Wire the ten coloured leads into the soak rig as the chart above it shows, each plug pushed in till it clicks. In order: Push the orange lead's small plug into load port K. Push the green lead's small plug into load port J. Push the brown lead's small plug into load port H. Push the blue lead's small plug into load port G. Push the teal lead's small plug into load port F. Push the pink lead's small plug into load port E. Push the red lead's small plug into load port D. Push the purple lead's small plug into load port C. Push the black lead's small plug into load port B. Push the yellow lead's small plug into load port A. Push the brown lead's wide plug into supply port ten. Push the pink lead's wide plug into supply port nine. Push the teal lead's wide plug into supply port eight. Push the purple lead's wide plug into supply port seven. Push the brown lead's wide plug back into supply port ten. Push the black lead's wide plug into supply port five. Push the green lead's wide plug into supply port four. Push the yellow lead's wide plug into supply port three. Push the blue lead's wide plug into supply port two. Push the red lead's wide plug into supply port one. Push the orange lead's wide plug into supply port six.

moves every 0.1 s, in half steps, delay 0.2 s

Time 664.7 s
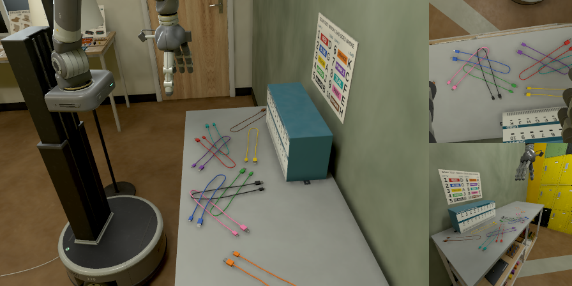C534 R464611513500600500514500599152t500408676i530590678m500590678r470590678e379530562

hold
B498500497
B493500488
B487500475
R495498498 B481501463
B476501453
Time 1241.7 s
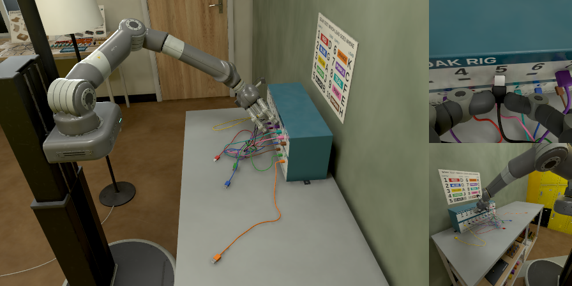C534 R552685573568572486488492401009t500482659i530594676m500514661r470595676e415593586

R498502498503498505500
R498504498507498513500
R500502498507502515500
R500504502505504513500
R503502503505504513500
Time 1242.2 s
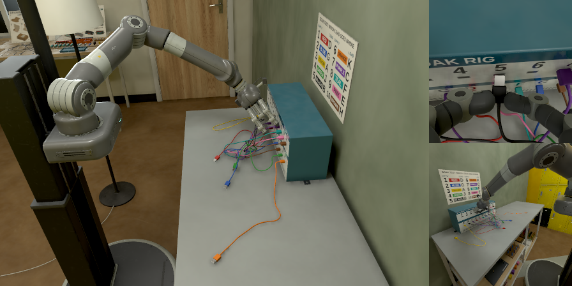C534 R552686572564576489489495401009t500482659i530594676m500514661r470595676e418590584

R502502502505504513500
hold
hold
hold
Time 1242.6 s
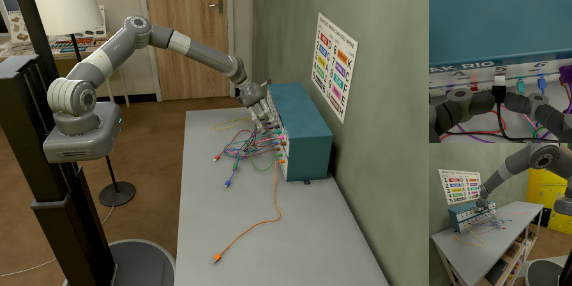C534 R552686573556582489486496401009t500482659i530595676m500514661r470595676e422590582

R500502500502500502500
hold
hold
hold
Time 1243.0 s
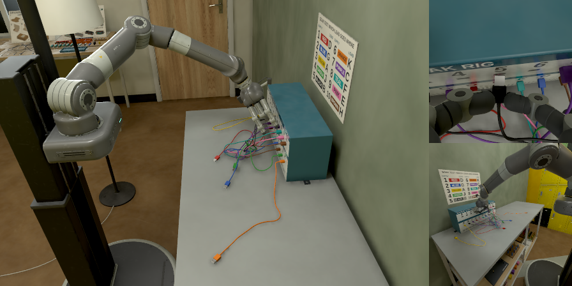C534 R552686573556582489486496401009t500482659i530595676m500514661r470595676e422590582

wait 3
R502504498502498500500
hold
R502504500504500499500
R504504499504500501500
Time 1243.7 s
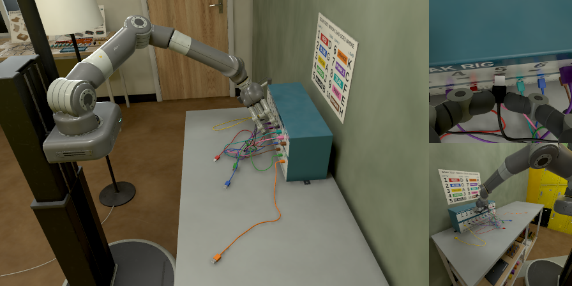C534 R552686572556582489487496401009t500482659i530596676m500514661r470595676e423590581

R504504499
R506502499502500502500
hold
hold
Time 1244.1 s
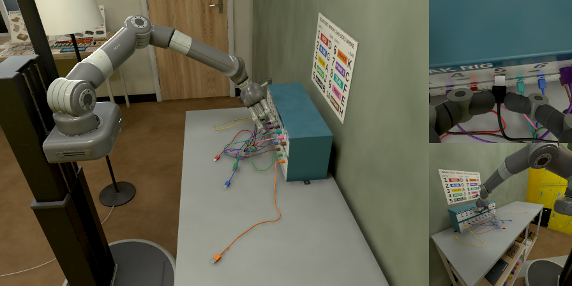C534 R552686572556582490487497401009t500482659i530596675m500514661r470595676e423590581

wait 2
R502502502
hold
R502504502
hold
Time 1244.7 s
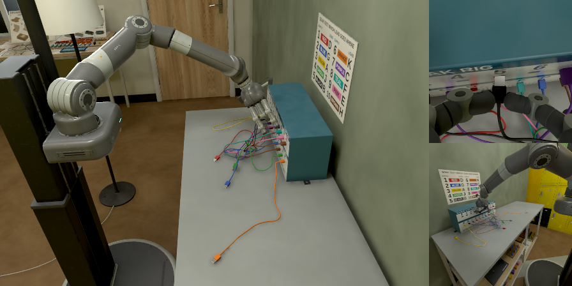C534 R553686572556582490486497401009t500482659i530597675m500514661r470595676e423590581

hold
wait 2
R504502501m500491495
Rt500506497
R506502499m500490495
